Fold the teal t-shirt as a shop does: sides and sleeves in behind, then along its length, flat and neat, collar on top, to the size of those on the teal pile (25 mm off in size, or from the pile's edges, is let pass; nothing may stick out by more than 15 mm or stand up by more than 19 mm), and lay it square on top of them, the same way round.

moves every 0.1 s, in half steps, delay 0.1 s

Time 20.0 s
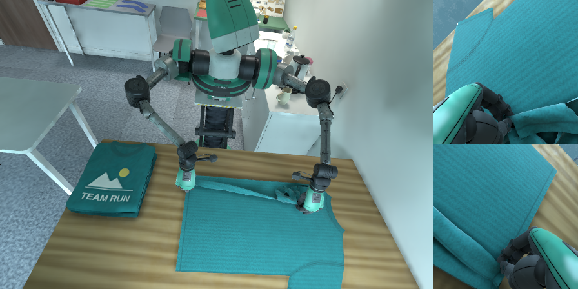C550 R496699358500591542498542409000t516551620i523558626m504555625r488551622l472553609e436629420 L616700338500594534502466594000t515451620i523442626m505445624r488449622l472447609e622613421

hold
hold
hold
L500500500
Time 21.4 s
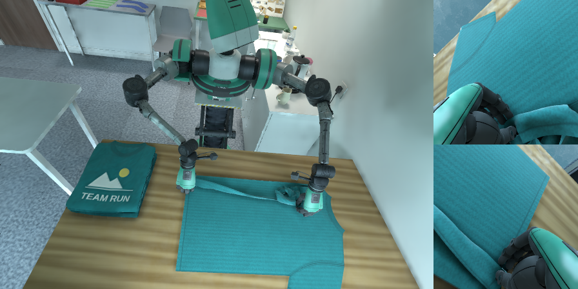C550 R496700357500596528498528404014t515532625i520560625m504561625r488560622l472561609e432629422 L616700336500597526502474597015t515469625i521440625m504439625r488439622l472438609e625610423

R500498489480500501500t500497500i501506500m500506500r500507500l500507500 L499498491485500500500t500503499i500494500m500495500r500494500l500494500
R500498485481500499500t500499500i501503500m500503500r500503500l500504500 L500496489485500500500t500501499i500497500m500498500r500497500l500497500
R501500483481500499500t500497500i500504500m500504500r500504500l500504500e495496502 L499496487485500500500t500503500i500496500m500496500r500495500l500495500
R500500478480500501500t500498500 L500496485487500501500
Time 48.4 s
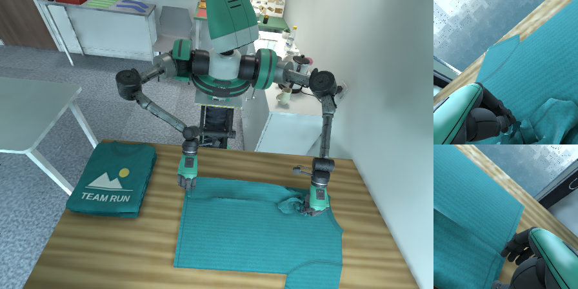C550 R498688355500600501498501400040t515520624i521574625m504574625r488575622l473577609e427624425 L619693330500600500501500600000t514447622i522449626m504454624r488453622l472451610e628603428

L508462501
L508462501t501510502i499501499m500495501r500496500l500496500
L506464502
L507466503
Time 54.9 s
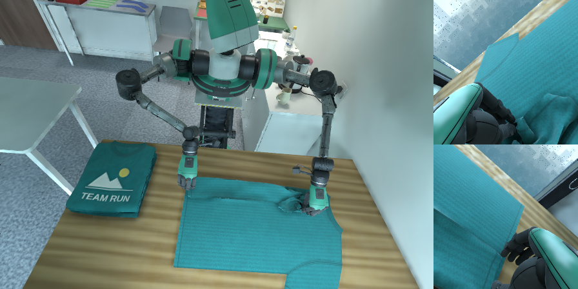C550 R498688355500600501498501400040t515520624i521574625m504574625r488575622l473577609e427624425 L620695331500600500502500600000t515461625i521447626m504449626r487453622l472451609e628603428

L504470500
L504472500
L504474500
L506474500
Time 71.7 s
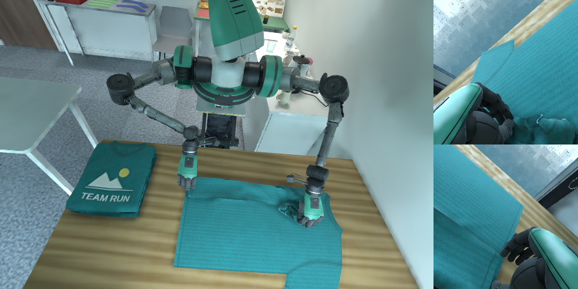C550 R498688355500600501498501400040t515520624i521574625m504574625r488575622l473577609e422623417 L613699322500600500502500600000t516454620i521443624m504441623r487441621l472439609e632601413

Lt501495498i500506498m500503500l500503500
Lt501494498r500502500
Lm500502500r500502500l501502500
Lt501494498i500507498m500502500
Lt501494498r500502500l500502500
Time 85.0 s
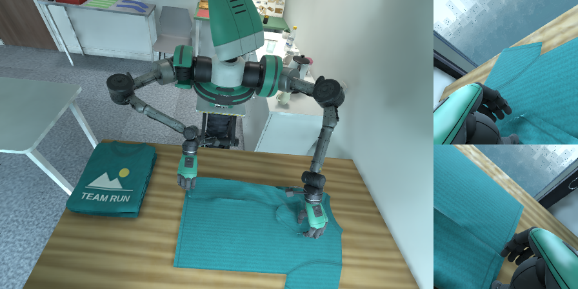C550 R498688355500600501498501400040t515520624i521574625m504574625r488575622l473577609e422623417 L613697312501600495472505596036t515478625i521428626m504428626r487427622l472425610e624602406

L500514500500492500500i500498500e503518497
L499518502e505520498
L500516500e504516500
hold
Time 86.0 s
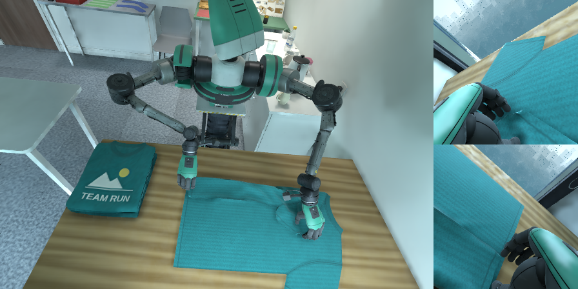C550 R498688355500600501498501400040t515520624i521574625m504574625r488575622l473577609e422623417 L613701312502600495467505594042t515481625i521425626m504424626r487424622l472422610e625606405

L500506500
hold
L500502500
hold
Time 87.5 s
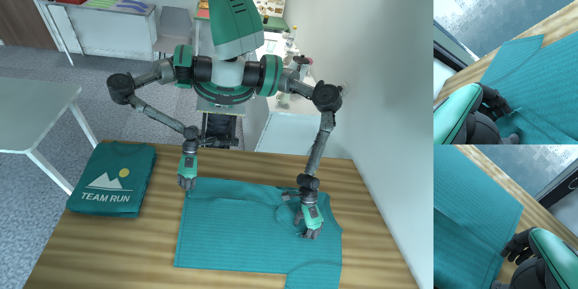C550 R498688355500600501498501400040t515520624i521574625m504574625r488575622l473577609e422623417 L612702313502600495468505594035t515477624i521428625m504426625r487429622l472427610e625606406

L500500506t503474492i499515497m501509498
L498500506t502479493i499512497m500508498r500503500l500503500
L498500506t501487496i500509498m500507499r500505500l501504500
Li500507498m500506499r500506500l501505500
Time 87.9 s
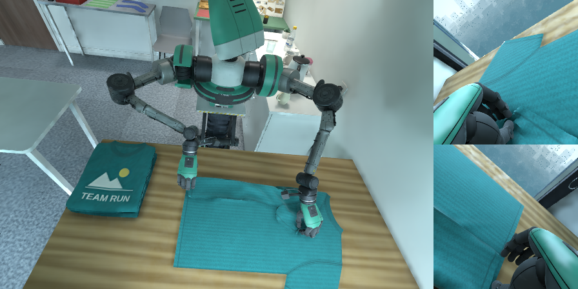C550 R498688355500600501498501400040t515520624i521574625m504574625r488575622l473577609e422623417 L612702314502600495468505594002t517454618i520440623m504435623r487433622l472431610e625606406

L498498504t500493498i500508498l500505499
L498498506t500492497i500510498m500504500r500504500l500504500
L497500507t500491496m500504500r500504500l500504500
L498500506t500490496i500511497m500504500l500503500
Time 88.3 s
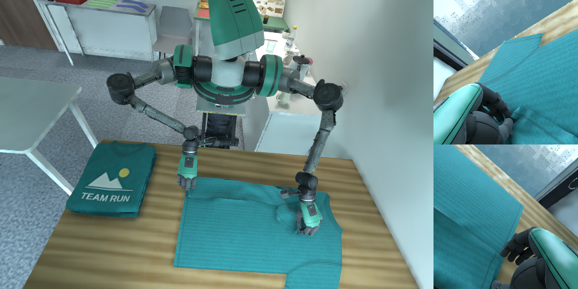C550 R498688355500600501498501400040t515520624i521574625m504574625r488575622l473577609e422623417 L612702315502600495468505594000t517454619i521441624m504440623r487439622l472437609e626606406

L498500506t501489496i499512496m500504500r500503500l500504500
L498498506t501488495i499512496m500504499r500503500
L498498506t501488495i499513496m500504499r500503500l500503500
L498500506t501487494i500514495m500505498r500503500
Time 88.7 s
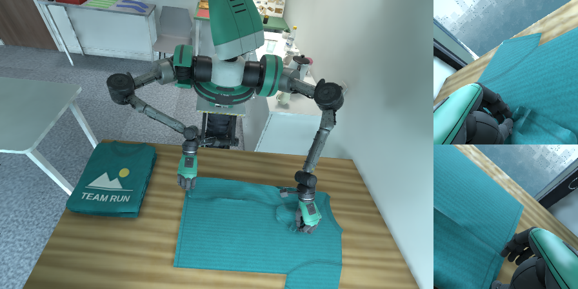C550 R498688355500600501498501400040t515520624i521574625m504574625r488575622l473577609e422623417 L611702316502600495467505594000t517454620i521441625m504443623r487443622l472441609e626605407

L500500506m500505499l500502500
L500500506t501486494i499514495r500502500l500502500
hold
L498500504t501485493i498515494m501505498r500502500l500502500
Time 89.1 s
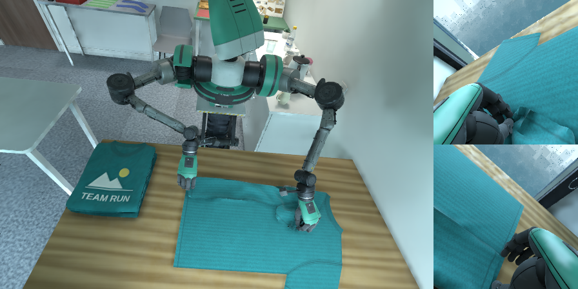C550 R498688355500600501498501400040t515520624i521574625m504574625r488575622l473577609e422623417 L611702317502600495468505594000t517453620i521442625m504444624r487445622l472444609e627605407

hold
Li499516494
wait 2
Lt502484493m500506498r500501500
Ll500501500
Li500516494
Lt502483492i500517493m500507497r500501500
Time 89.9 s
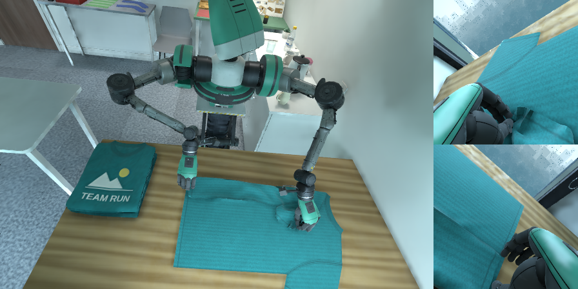C550 R498688355500600501498501400040t515520624i521574625m504574625r488575622l473577609e422623417 L611702317502600495468505594000t517453621i521441626m504444625r487448622l472446609e627605407

hold
Ll501501500
Lr500501500
hold
L500498500
L500492500500502500500
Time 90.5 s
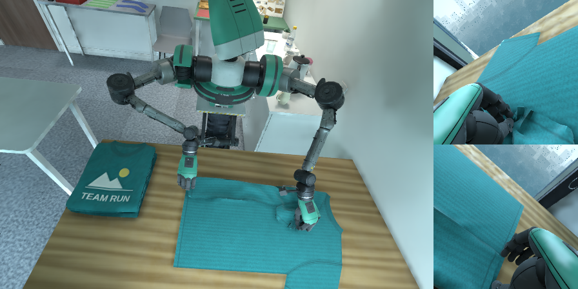C550 R498688355500600501498501400040t515520624i521574625m504574625r488575622l473577609e422623417 L611702317502600495468505594000t518453621i522441626m504446624r487449622l473447609e627605407

L500486500500504500500
L502480501500506500500
L502478501502506501500i498518493
L500476500502506501500
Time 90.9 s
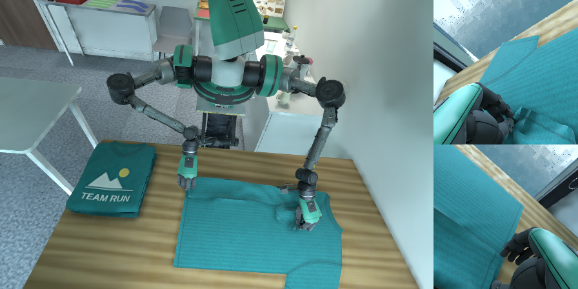C550 R498688355500600501498501400040t515520624i521574625m504574625r488575622l473577609e422623417 L611698317501600496471505596000t518453621i522442626m504446624r487449622l473447609e628603409

L499474502502506501500
L499474502502508501500
L500476504502510501500
L501476507502510501500
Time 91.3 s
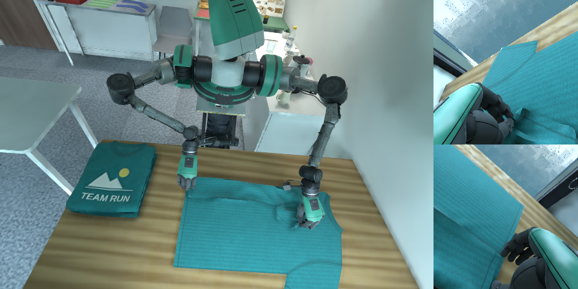C550 R498688355500600501498501400040t515520624i521574625m504574625r488575622l473577609e422623417 L611693318501600497477503597000t517453621i522442626m504446624r487449622l473447609e629600411

L503478510504510502500
L503478510504508502500
L502482512502508501500
L503484510502506501500
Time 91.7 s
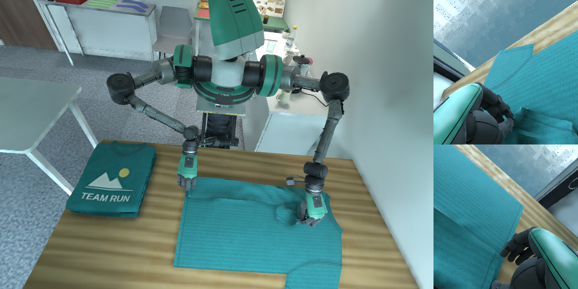C550 R498688355500600501498501400040t515520624i521574625m504574625r488575622l473577609e422623417 L611689320500600499483501598000t517453621i522442626m504446624r487449622l473447609e632598414

L501488509502506501500
hold
hold
hold
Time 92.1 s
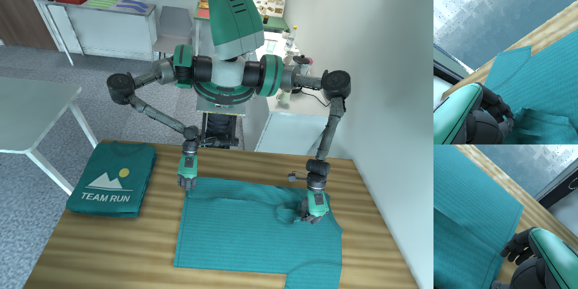C550 R498688355500600501498501400040t515520624i521574625m504574625r488575622l473577609e422623417 L611688321500600500485500599000t517453621i522442626m504446624r487449622l473447609e633598415

hold
L500498500
L501492507
L502482512500502500500
L503476519
L502474520501504498500
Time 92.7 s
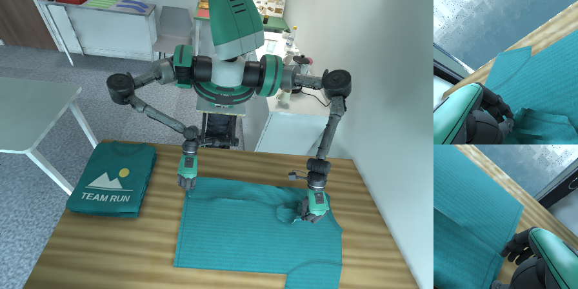C550 R498688355500600501498501400040t515520624i521574625m504574625r488575622l473577609e422623417 L612685322500600499486500599000t517453621i522442626m504446624r487449622l473447609e635596418

L504474523501504498500
L503472525500504500500
L504470528500504500500
L502468531500506500500
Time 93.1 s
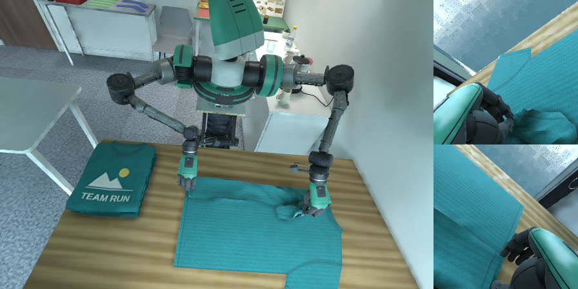C550 R498688355500600501498501400040t515520624i521574625m504574625r488575622l473577609e422623417 L612680327500600499489501599000t517453621i522442626m503446624r487449622l473447609e639594424

L503470534500506500500
L503470536502506501500
L504472538502506501500
L505472541502506501500
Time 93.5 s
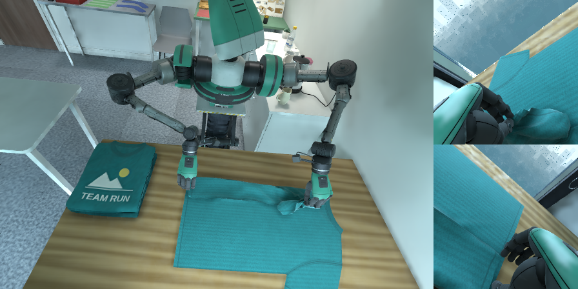C550 R498688355500600501498501400040t515520624i521574625m504574625r488575622l473577609e422623417 L613674334500600499493501600000t517453621i522442626m503446624r487449622l473447609e644593432

L502474542500506500500
L501476544500506500500
L501476544500506500500
L501478544
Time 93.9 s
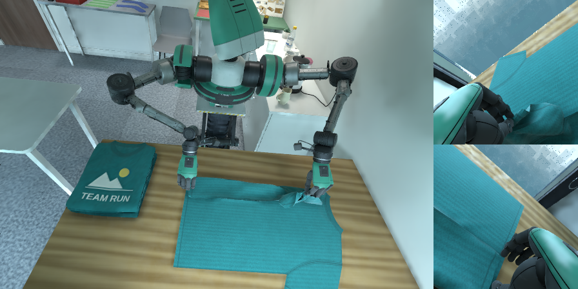C550 R498688355500600501498501400040t515520624i521574625m504574625r488575622l473577609e422623417 L614669343500600499497501600000t517453621i522442626m503446624r487449622l473447609e650596442

L501482544502504501500
L501484544502504501500
L500486541e524554542
L499486539500502500500e521562539
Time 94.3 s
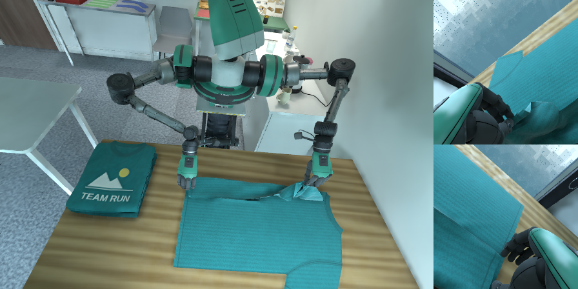C550 R498688355500600501498501400040t515520624i521574625m504574625r488575622l473577609e422623417 L614665352500600499500501600000t517453621i522442626m503446624r487449622l473447609e655604452

L498490536e516554535
L497488533501504498500e509520532
L498490532
L501492529502502501500
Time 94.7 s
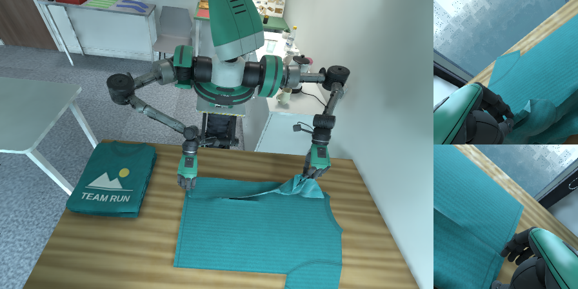C550 R498688355500600501498501400040t515520624i521574625m504574625r488575622l473577609e422623417 L614663359500600499502501600000t517453621i522442626m503446624r487449622l473447609e657609458

L503496519e495474517
hold
hold
hold
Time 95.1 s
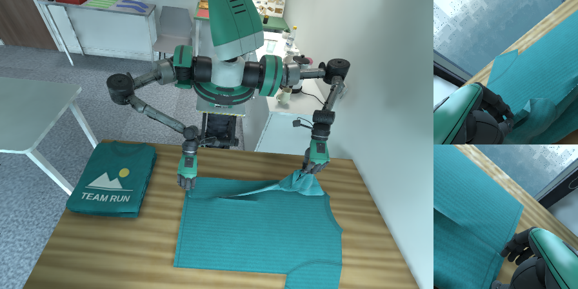C550 R498688355500600501498501400040t515520624i521574625m504574625r488575622l473577609e422623417 L614662362500600500502500600000t517453621i522442626m503446624r487449622l473447609e656606461

hold
hold
L500498500
L500498500
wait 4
L500498506
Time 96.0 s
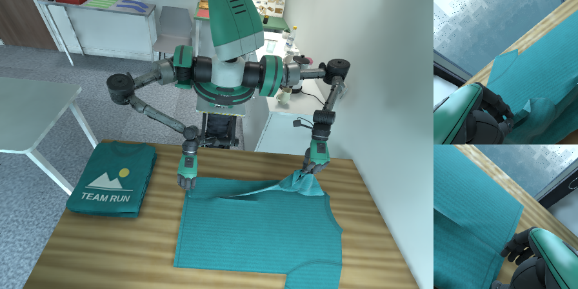C550 R498688355500600501498501400040t515520624i521574625m504574625r488575622l473577609e422623417 L614662362500600500502500600000t517453621i522442626m503446624r487449622l473447609e656606461

L499496513
L499494519
L500494522
L499496523
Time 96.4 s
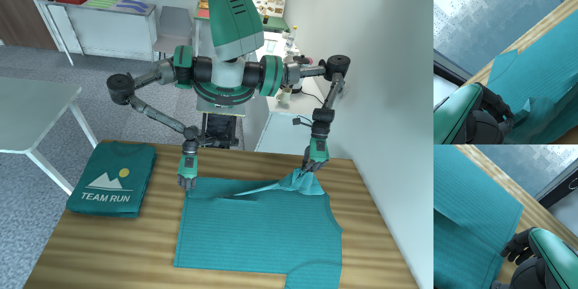C550 R498688355500600501498501400040t515520624i521574625m504574625r488575622l473577609e422623417 L614661365500600500502500600000t517453621i522442626m503446624r487449622l473447609e655601464

L500498526
L499498528
L499498528
L499500528
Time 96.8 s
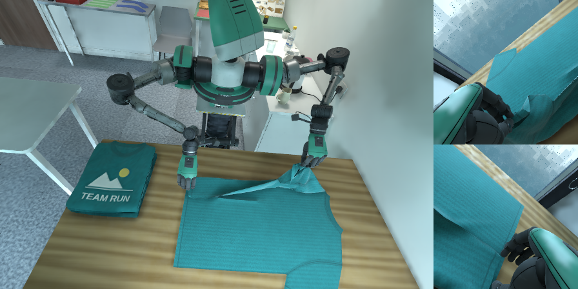C550 R498688355500600501498501400040t515520624i521574625m504574625r488575622l473577609e422623417 L614661370500600500502500600000t517453621i522442626m503446624r487449622l473447609e653595469

L500502526
L499502523
L498502521
L499502519
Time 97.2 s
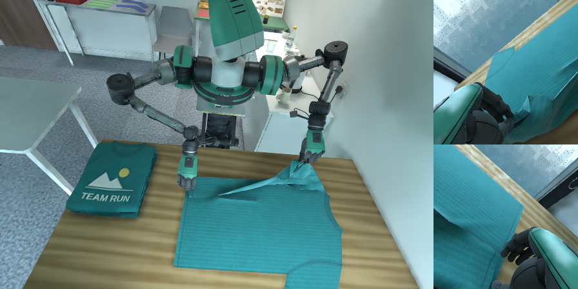C550 R498688355500600501498501400040t515520624i521574625m504574625r488575622l473577609e422623417 L614662375500600500502500600000t517453621i522442626m503446624r487449622l473447609e651591474

L499502517
hold
hold
hold
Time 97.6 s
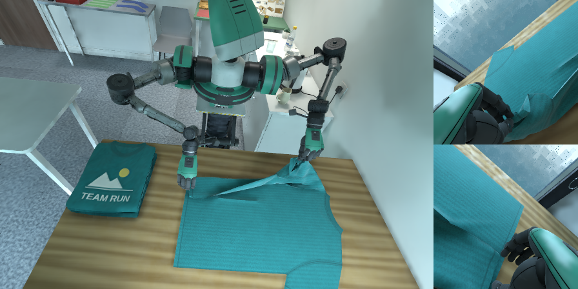C550 R498688355500600501498501400040t515520624i521574625m504574625r488575622l473577609e422623417 L614662377500600500502500600000t517453621i522442626m503446624r487449622l473447609e650590476

hold
L499500502
L499500502
hold
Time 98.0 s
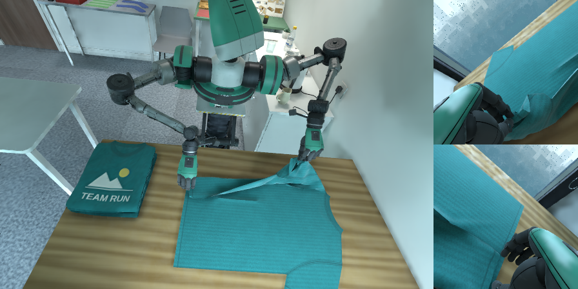C550 R498688355500600501498501400040t515520624i521574625m504574625r488575622l473577609e422623417 L614662377500600500502500600000t517453621i522442626m503446624r487449622l473447609e650590476

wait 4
L500500489
L499500480
L501502472503500499500
L500502468
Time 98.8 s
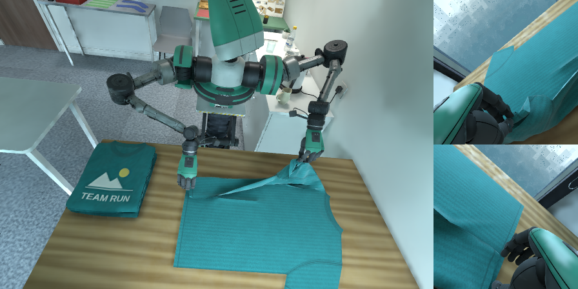C550 R498688355500600501498501400040t515520624i521574625m504574625r488575622l473577609e422623417 L614662374500600501502499600000t517453621i522442626m503446624r487449622l473447609e652593472

L500504463503500499500
L500504463504500500500
L499506461
L497506460503500499500e516562455
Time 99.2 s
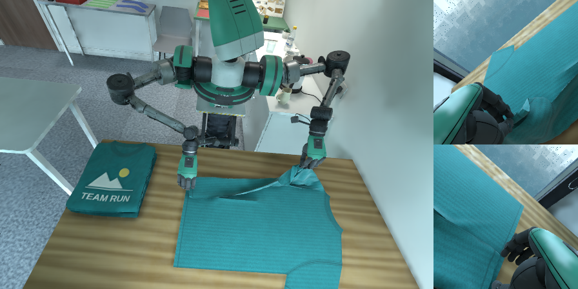C550 R498688355500600501498501400040t515520624i521574625m504574625r488575622l473577609e422623417 L614663366500600504502496600000t517453621i522442626m503446624r487449622l473447609e655602463

L499508461503500499500e512564455
L503508467504500500500e503536460
L503514467504500500500e494490463
L501516461504500500500
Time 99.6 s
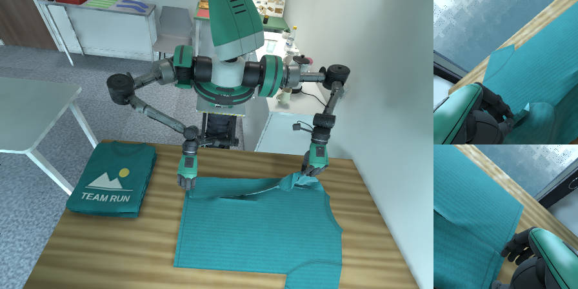C550 R498688355500600501498501400040t515520624i521574625m504574625r488575622l473577609e422623417 L614665359500600507502493600000t517453621i522442626m503446624r487449622l473447609e656609455

L499522456504500500500
L499526454504500500500
L501532455504500500500
L503534456504500500500
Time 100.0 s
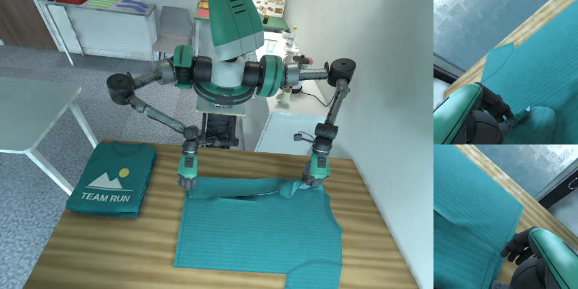C550 R498688355500600501498501400040t515520624i521574625m504574625r488575622l473577609e422623417 L614671350501599511502489599000t517453621i522442626m503446624r487449622l473447609e651597443

L502534458504500500500
L501532460504500500500
L501534461504500500500
L502536464504500500500
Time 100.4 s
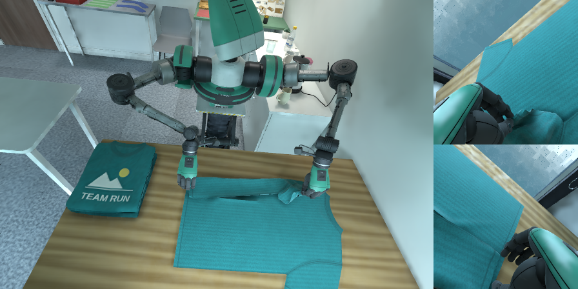C550 R498688355500600501498501400040t515520624i521574625m504574625r488575622l473577609e422623417 L614678342501599515502485599000t517453621i522442626m503446624r487449622l473447609e645595432

L501536466504500500500
L500536468504500500500
L501536470504500500500
L502534473504500500500
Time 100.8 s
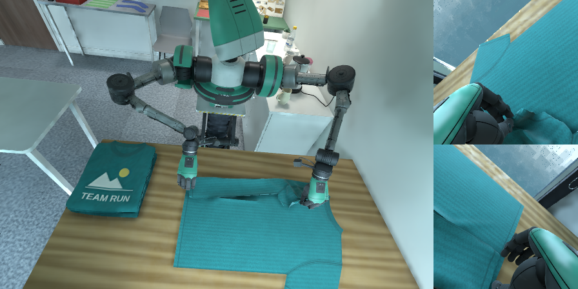C550 R498688355500600501498501400040t515520624i521574625m504574625r488575622l473577609e422623417 L614685335501598519502481598000t517453621i522442626m503446624r487449622l473447609e640598423

L502530475504500500500
L502528479
L501526481502500501500
L502524484502500501500
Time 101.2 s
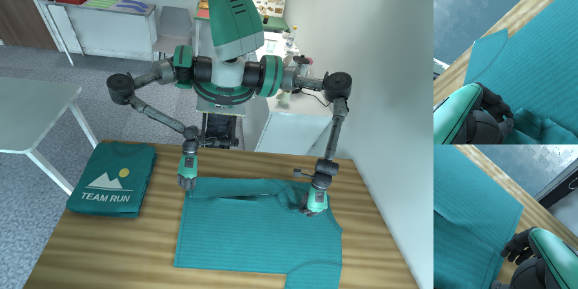C550 R498688355500600501498501400040t515520624i521574625m504574625r488575622l473577609e422623417 L614692331500598522502478598000t517453621i522442626m503446624r487449622l473447609e636601417

L502520486503500499500
L501518487
L499514491503500499500
hold
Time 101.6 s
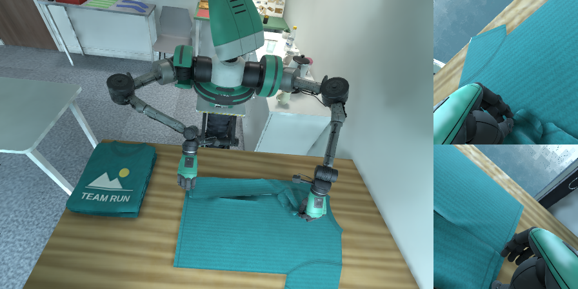C550 R498688355500600501498501400040t515520624i521574625m504574625r488575622l473577609e422623417 L614696328501597524502476597000t517453621i522442626m503446624r487449622l473447609e634604413

hold
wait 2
L503500499
L506502496497500501500
L507504492
